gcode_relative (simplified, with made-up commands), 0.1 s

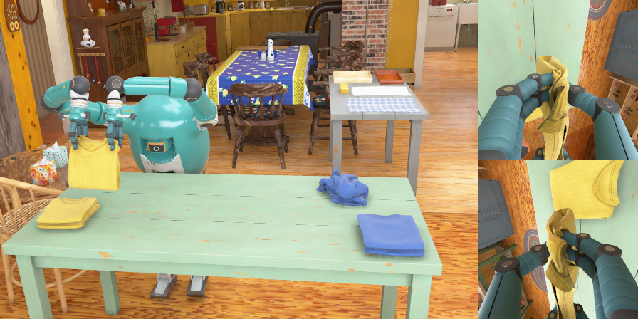R 619 -156 1064, 43 0 -90, -90 1 -43, 5, tips 0 -11 144, 12 12 145, -12 11 145. L 619 -11 1061, 43 1 -91, 90 -1 43, 2, tips 0 9 143, 12 -10 145, -12 -10 145. Base. Camera 2299 743 1661, -92 -15 -35, -15 99 -4

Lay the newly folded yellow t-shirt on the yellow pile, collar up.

T1 G91 G1 X0.0 Y0.0 Z0.0 A0.0 B0.0 C0.0 S0.0
T2 G91 G1 X0.0 Y0.0 Z0.0 A0.0 B0.0 C0.0 S0.6
M100 (base) 0.5 -4.6 0.0
